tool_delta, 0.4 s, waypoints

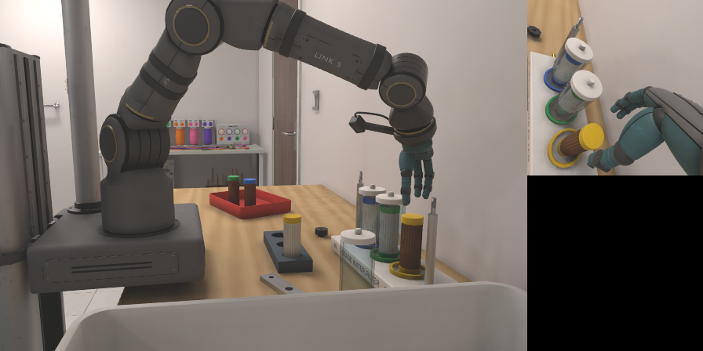R 260 152 726, 0 100 0, 63 0 77, 61, tips 12 2 104, 20 76 105, 6 76 105. Base. Camera 328, 0 16 99, 100 0 0

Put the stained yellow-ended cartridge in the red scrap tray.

R501499547500500500490t500507500i500495500m500495500 B500500500
